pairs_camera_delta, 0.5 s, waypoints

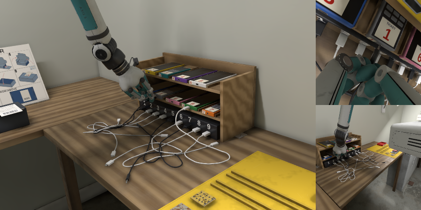R -35 -22 1161, 58 67 46, 30 35 -89, 7, tips 0 -8 144, -20 7 92, 6 9 147, 16 1 116, 11 -9 117. Base. Camera 459, -7 -94 -34

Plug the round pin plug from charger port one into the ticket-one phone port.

position x=+3 y=-1 z=+1 rotation rx=+0.1 ry=+0.0 rz=+0.0 grip=-7 thumb thumb_x=+0 thumb_y=+2 thumb_z=+1 index index_x=+0 index_y=+0 index_z=+1 middle middle_x=-2 middle_y=-4 middle_z=-2 ring ring_x=-1 ring_y=-5 ring_z=-4 little little_x=+2 little_y=+4 little_z=-4 | base forward=+0 left=+0 turn_left=+0.0
